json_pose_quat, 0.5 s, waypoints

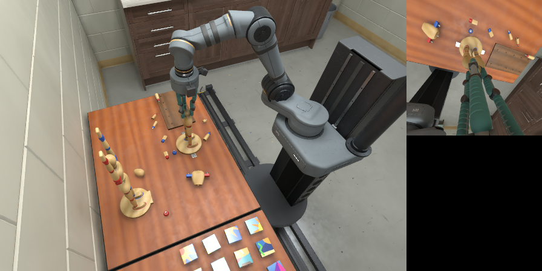R 490 -218 229, 2 0 -100, 87 -49 2, 29. Base. Camera 668 411 920, -23 -56 -79, -93 37 0
{"arm": {"position": [0.490, -0.218, 0.229], "rotation": [0.006, 0.863, 0.505, 0.008], "gripper": 0.029}, "base": [0.000, 0.000, 0.000]}

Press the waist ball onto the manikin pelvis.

{"arm": {"position": [0.490, -0.218, 0.231], "rotation": [0.003, 0.863, 0.504, 0.006], "gripper": 0.000}}
